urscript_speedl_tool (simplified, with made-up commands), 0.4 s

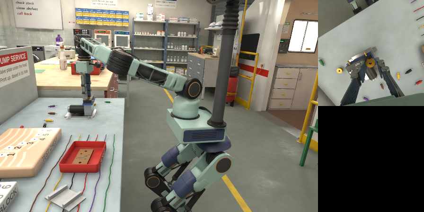R -382 325 1170, 1 100 0, -9 0 -100, 34. Base. Camera 455, 1 31 95, 100 -5 0

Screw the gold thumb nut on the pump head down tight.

speedl(in_tool([0.001, 0.000, 0.003, 0.00, -0.01, -0.24]), a=5)
rq_move(181)
set_base([0.000, 0.000, 0.000])
